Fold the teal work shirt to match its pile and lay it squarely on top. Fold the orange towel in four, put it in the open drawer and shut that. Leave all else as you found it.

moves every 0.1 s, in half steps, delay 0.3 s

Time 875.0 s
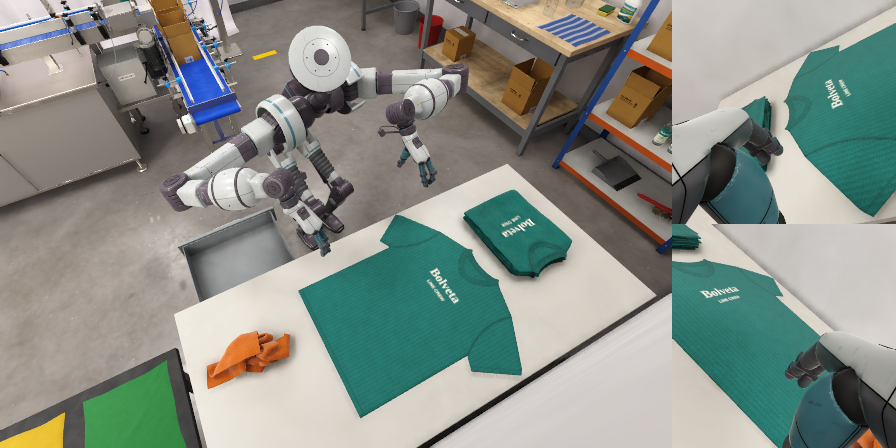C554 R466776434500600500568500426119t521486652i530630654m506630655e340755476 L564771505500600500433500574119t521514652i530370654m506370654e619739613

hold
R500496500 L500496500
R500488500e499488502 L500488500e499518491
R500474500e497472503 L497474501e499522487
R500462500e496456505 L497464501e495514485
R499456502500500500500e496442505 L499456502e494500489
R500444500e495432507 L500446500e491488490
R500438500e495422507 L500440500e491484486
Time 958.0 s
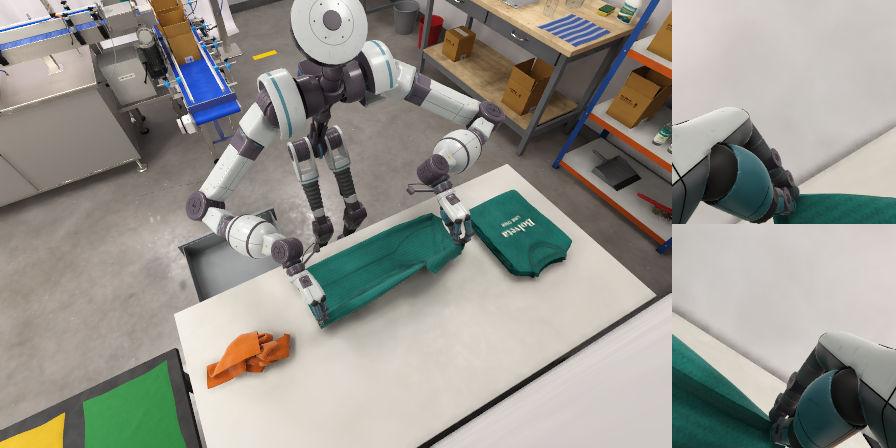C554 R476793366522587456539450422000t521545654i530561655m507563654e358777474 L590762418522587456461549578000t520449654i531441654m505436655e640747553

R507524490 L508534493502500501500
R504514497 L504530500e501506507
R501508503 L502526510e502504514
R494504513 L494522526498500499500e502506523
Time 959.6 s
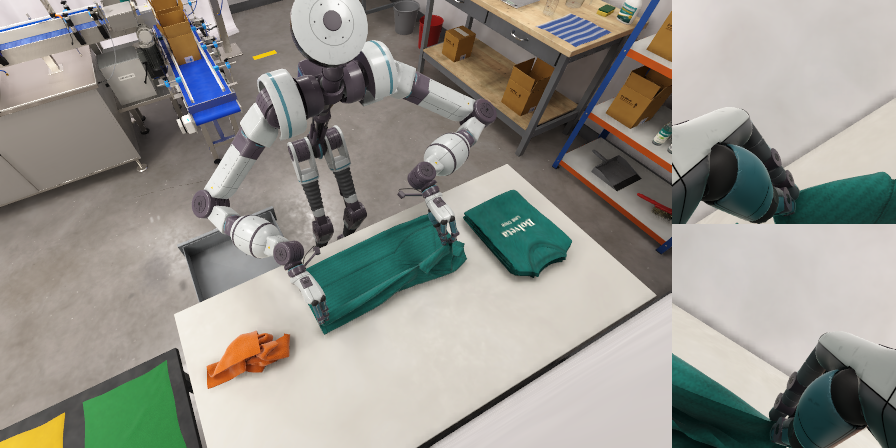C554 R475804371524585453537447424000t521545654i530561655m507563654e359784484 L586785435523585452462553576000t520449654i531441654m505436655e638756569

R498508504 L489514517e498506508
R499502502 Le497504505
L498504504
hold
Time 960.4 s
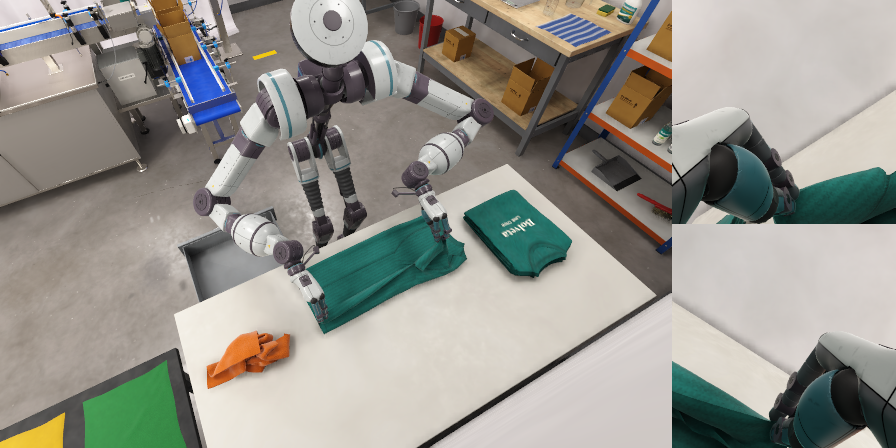C554 R474806374525584451537446425000t521545654i530561655m507563654e359786488 L582790441524584452463554575000t520449654i531441654m505436655e637758574

L501500498
R502500501
hold
hold
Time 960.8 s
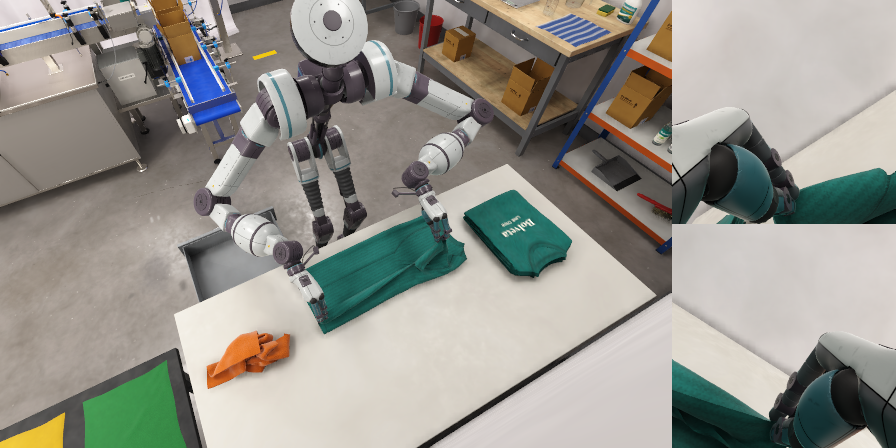C554 R474806373525583451537445425000t521545654i530561655m507563654e359787489 L582790441524584452463554575000t520449654i531441654m505436655e637758574

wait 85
R499500502 L497504505498500499500
R497502505 L492510512
R496506507 L486516520497500501500
R496506509498500499500e493500510 L484518523496498500500
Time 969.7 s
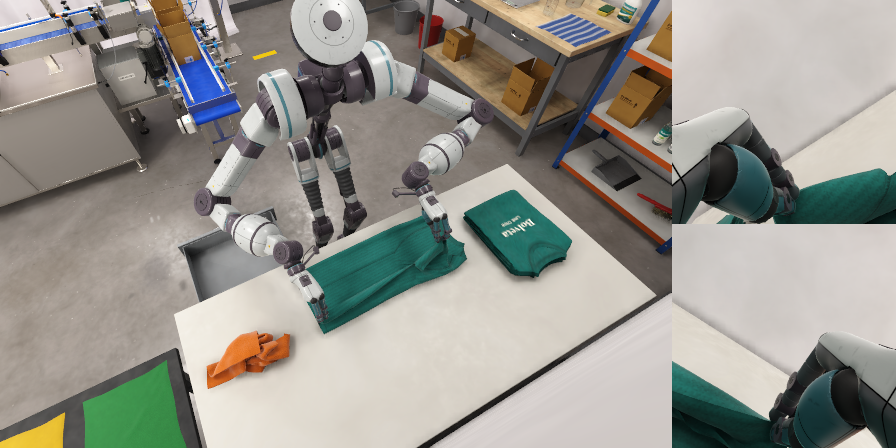C554 R474806374525583451537445425000t521545654i530561655m507563654e359787489 L582790441524584451463555575000t520449654i531441654m505436655e637758574

R496508509 L482522527
R495508511497500501500 L479526528496500498500e493512514
R496510509497500501500 L478528527
R496510509496500498500 L478530527496500498500
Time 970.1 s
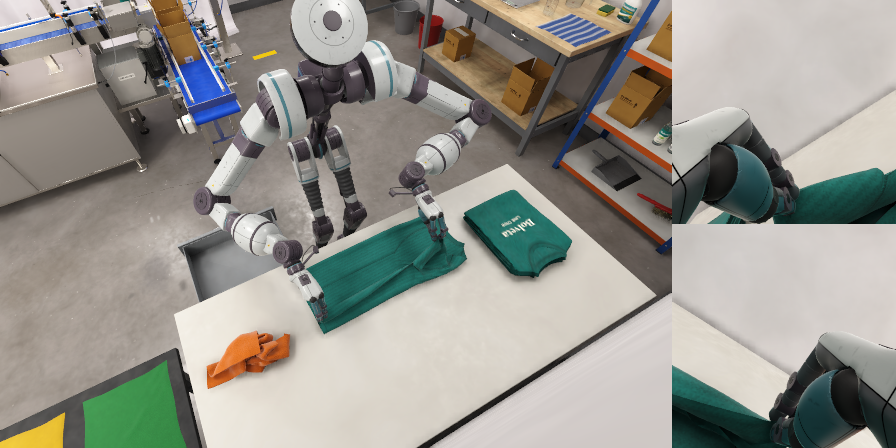C554 R473807375525583450537444426000t521545654i530561655m507563654e358787490 L580793445525583450462556574000t520449654i531441654m505436655e636760576

R496512509 L479530525
R496510509496500498500 L479532525496500498500
R496510509496500500500 L478532522496500498500
R498512508496500498500 L478534522496500498500
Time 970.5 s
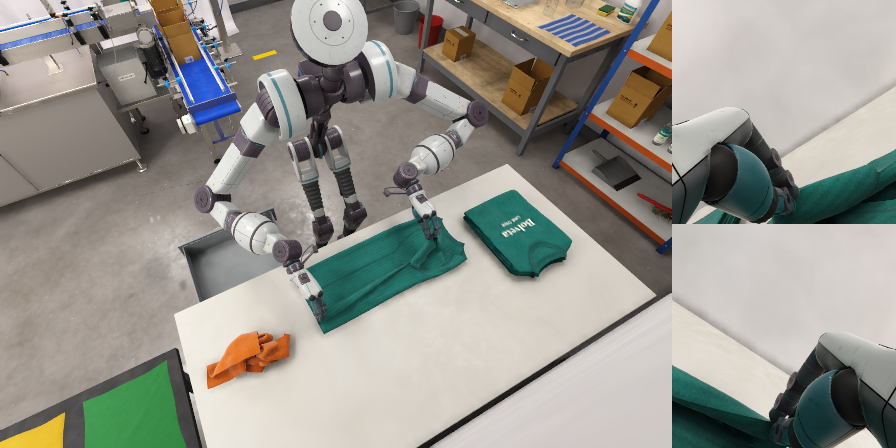C554 R472809377526582449536443427000t521545654i530561655m507563654e358789495 L575799451526581448463558573000t520449654i531441654m505436655e634765580

R499512506496500498500 L479532519496500498500e488518505
R497512505496500498500 L483530516e491514504
R497508505496500498500 L487524513499500497500e491512504
R498506504 L488518510498500499500e491512504
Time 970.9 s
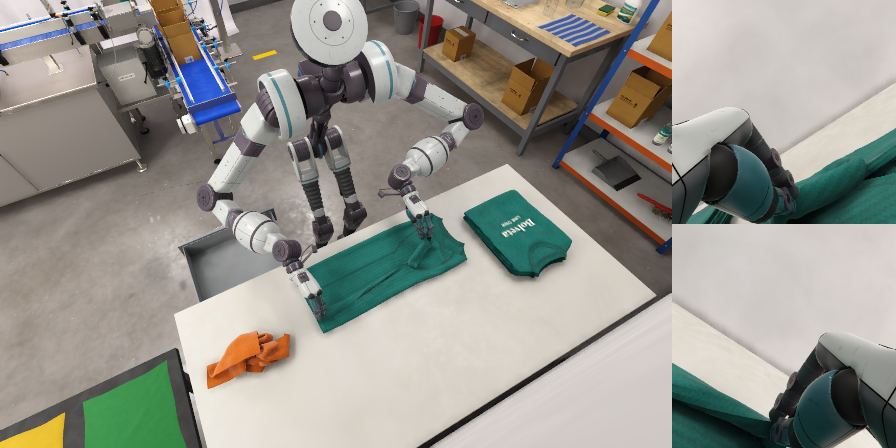C554 R472811378527580447536441428000t521545654i530561655m507563654e358790498 L571805455526580446464560571000t520449654i531441654m505436655e632768583

L493510505498500499500e495506502
hold
hold
hold
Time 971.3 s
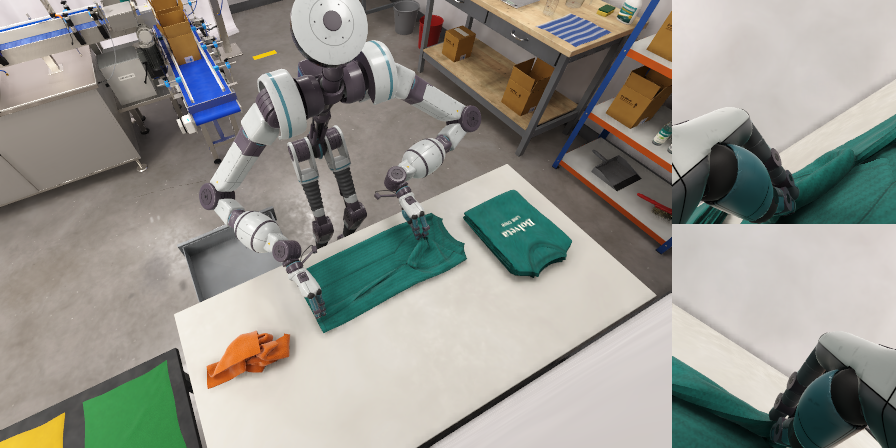C554 R472813379527579445535439429000t521545654i530561655m507563654e359793502 L568810457527579445464562570000t520449654i531441654m505436655e630771584

hold
hold
L498506499
R500502500498500499500 L496512498
R499504502 L495516497
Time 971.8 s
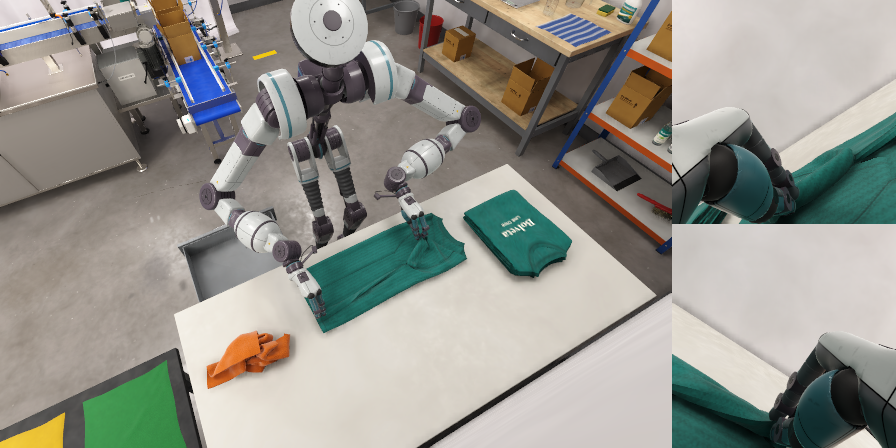C554 R472813379527579445535439429000t521545654i530561655m507563654e359793502 L568810457527579445465562570000t520449654i531441654m505436655e630771584

L495514497
R499502502 L496508498
hold
hold
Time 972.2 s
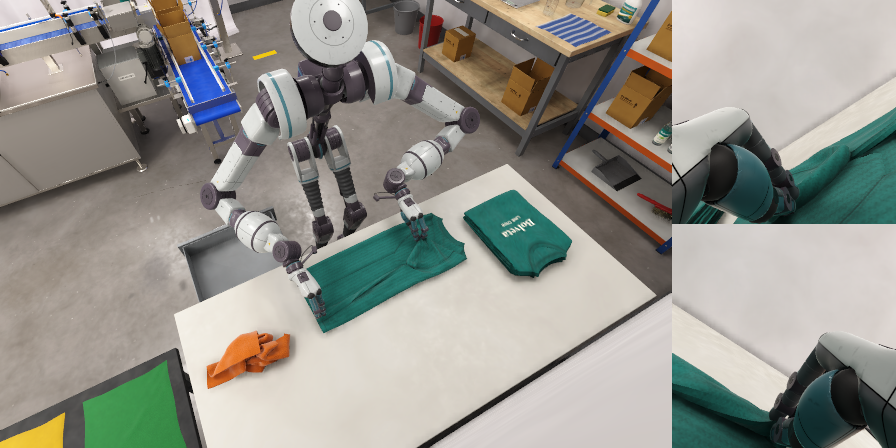C554 R471813379527579445535438430000t521545654i530561655m507563654e360793503 L567812457527579445465562570000t520449654i531441654m505436655e629772583

hold
Rt505535485i498479490m500493495 Lt506465484i498518491m501509494
Rt503517493i499496497m499504498 Lt503486493i499502497m501498497
R499500502t501495498i500515500m499515500 L499500502t502510499i501484501m500486500
R498500504t501487500i500521500m500519502 L498498504t501520500i500479500m501485500
R498498504t502483501i500522500m500518502 L497498505501500498500t502523501m500482502
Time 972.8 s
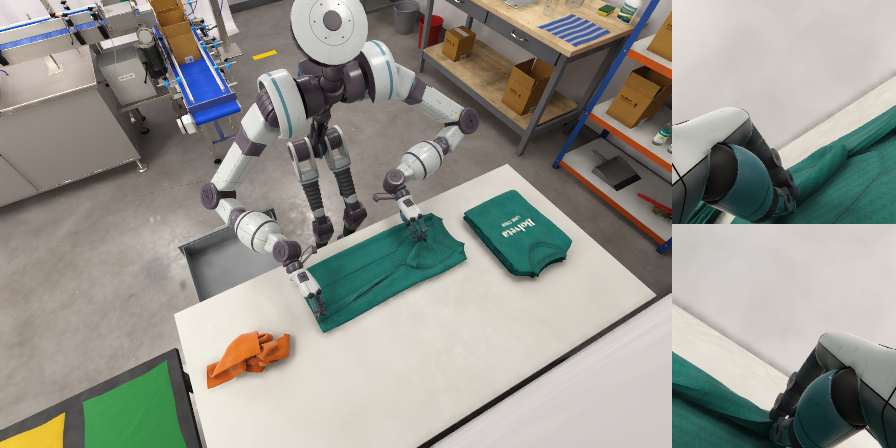C554 R471814380527579445535438430000t521546654i530562655m506563653e360794503 L567813457527579445465562570000t520449654i530439654m505436654e628773583

R498498504t500488501i500513500m500509501 Lt500514500m500490500
R498498504t500496500i500503500 L496500503t500504500m500496500
Rm500499500
R499500502m500499500 L498498504502500501500t500499500
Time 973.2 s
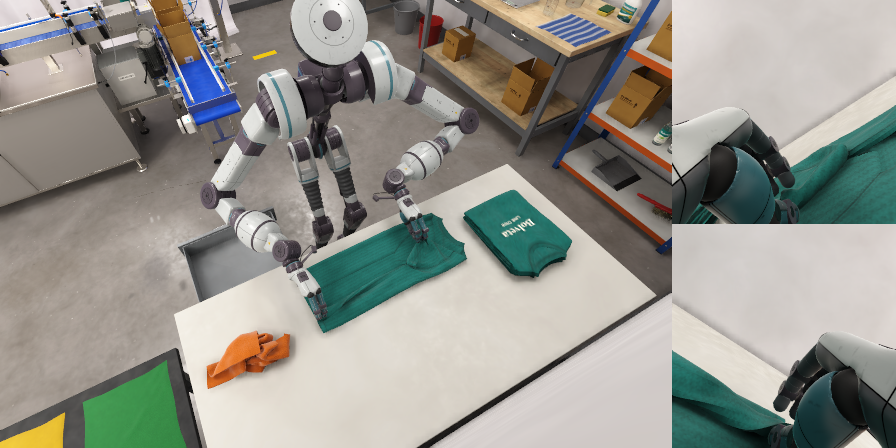C554 R471813380527579445535438430029t522534653i530583655m506583654e360793504 L567813457528579445465562570028t521467654i530419655m506418655e628773583

R499500502
hold
hold
hold
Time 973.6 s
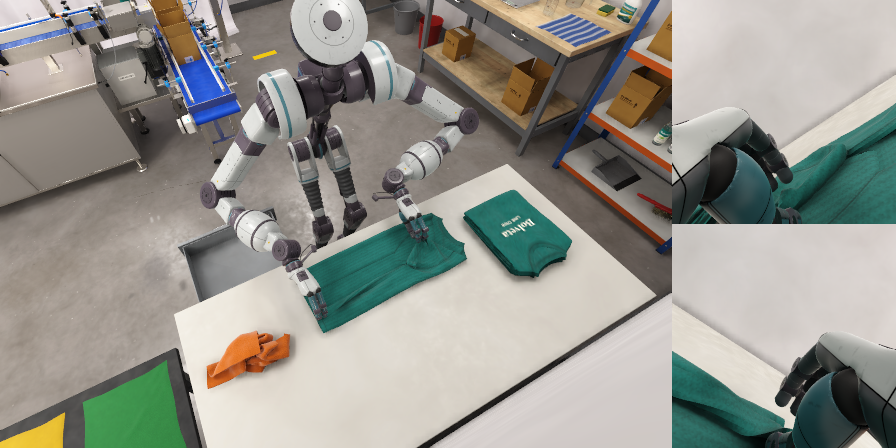C554 R471813381527579445535438430031t522532653i530584655m506583654e359793504 L566812458528579445465561571031t521468653i530417655m506416654e628773584

R495498511 L495498506
R491498522 L489496517
R486496533 L487494527
R482492536 L487492531498500499500e502496514
R483490534502498501500 L492488530
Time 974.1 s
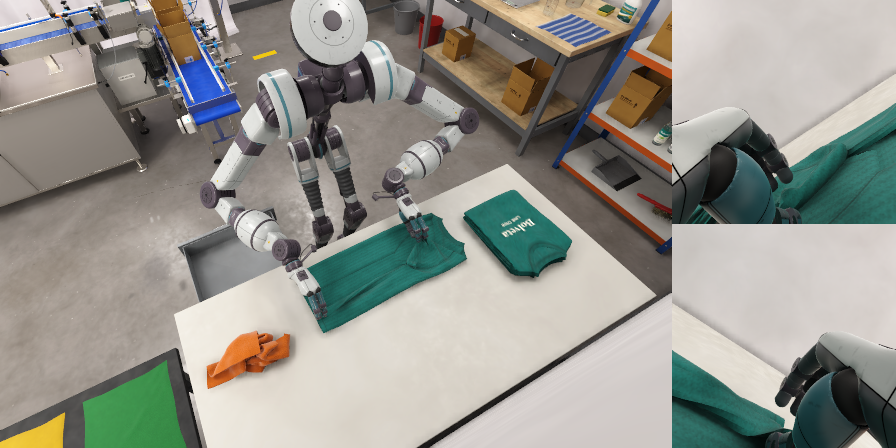C554 R471813381527579445535438430031t522532653i530584655m506583654e359793505 L566812458528579446465561571030t521467653i530417655m506416654e628773584

R484488528 L502486523499500502500
R487484518505500503500 L513484518503500504500
R489482513508500502500 L519482516505500503500
R490476506507500504500 L526478515505500503500
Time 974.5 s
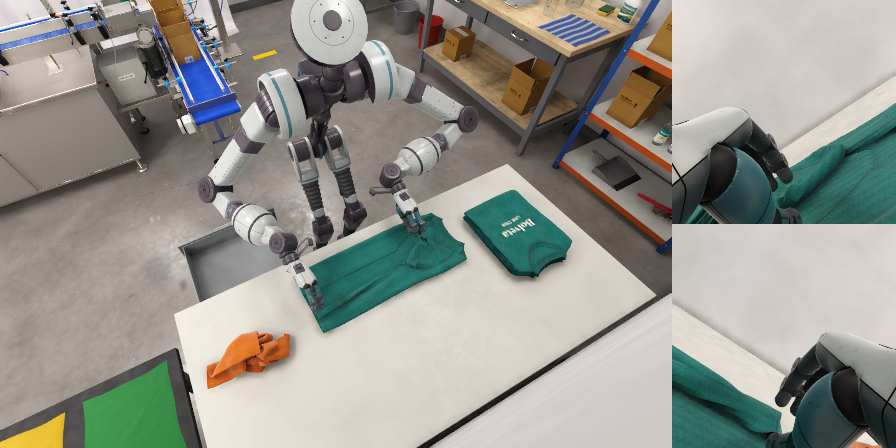C554 R467812388528579445536438430031t522532653i530584655m506583654e355791511 L564810464528579445465562570030t521467653i530417655m506416654e629772587

R490476506507500504500 L532478516507500504500
R491472504509500504500 L539476515507500504500
R494470504509500504500e472456462 L545474513505500503500e529442523
R494470499507500504500e475458461 L549476509505500503500
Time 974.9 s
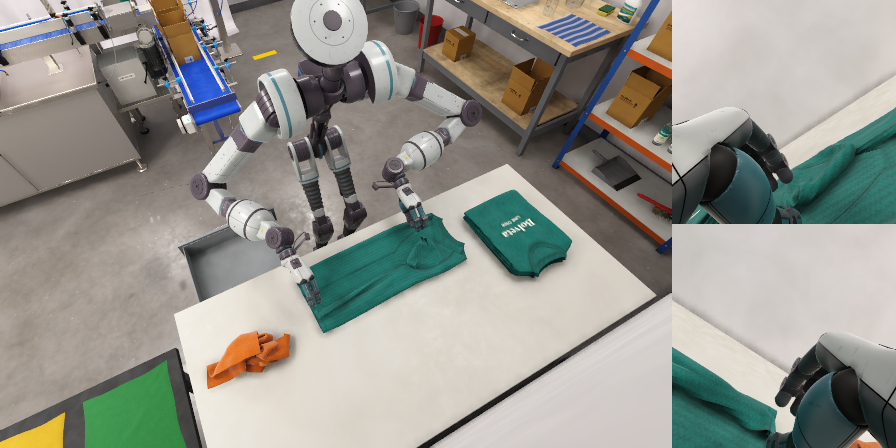C554 R465808392527581448537442427031t522532653i530584655m506583654e350785510 L567807468526580447464559572030t521467653i530417655m506416654e632767591

R493472496507500504500 L551476505505500503500
R494474495505500503500 L546480503
R496480496504500502500 L538482501502500501500
R498490499 L522492500502500501500
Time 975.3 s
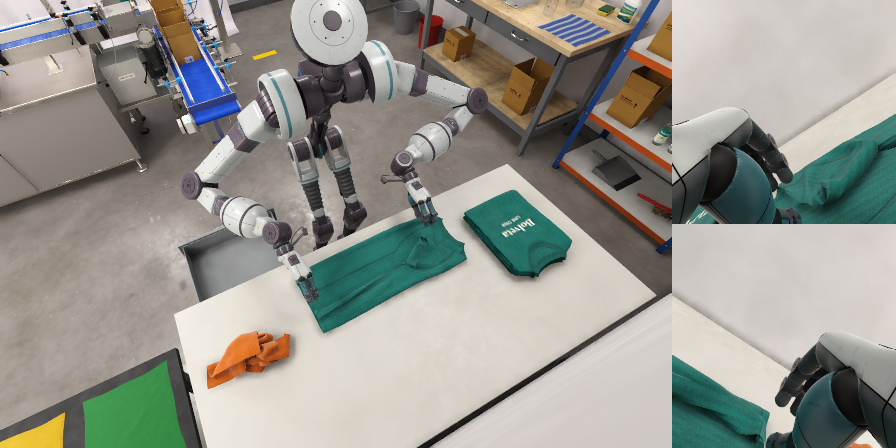C554 R463802392524585453538448424031t522532653i530584655m506583654e343776501 L577802470524584451463555575030t521467653i530417655m506417654e638752597

hold
hold
hold
hold
